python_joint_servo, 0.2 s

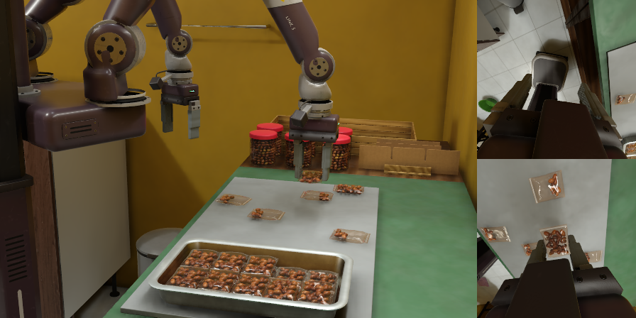R joints 45 27 35 87 2 31 -75, 344 -467 899, 1 2 -100, 48 -88 -1, 46. L joints -37 41 -3 120 0 22 37, 349 -32 919, 0 0 -100, 0 -100 0, 94. Torso joints 734. Base. Camera -606 -1205 1248, 68 68 -26, 71 -70 1
right.servo_j([0.784, 0.480, 0.612, 1.521, 0.031, 0.533, -1.315])
right.gripper.move(0.046)
left.servo_j([-0.650, 0.711, -0.049, 2.095, 0.002, 0.385, 0.649])
left.gripper.move(0.094)
torso.move(0.734)
base.move(0.000, 0.000, 0.000)

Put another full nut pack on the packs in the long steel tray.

right.servo_j([0.953, 0.468, 0.620, 1.541, 0.010, 0.528, -1.475])
right.gripper.move(0.037)
left.servo_j([-0.650, 0.711, -0.048, 2.096, 0.000, 0.384, 0.650])
